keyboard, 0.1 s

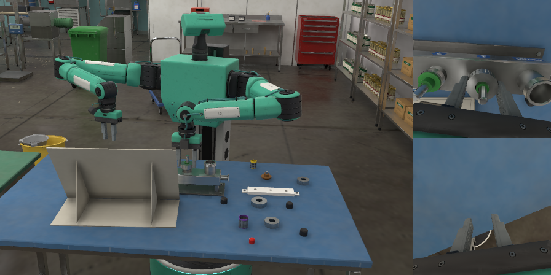R -409 663 1793, 1 100 0, -93 1 36, 33. L -64 686 1570, 0 100 0, 98 0 -19, 48. Base. Camera 1634, 1 34 94, 100 -2 0

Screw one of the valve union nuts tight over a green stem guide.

L> e13 x14
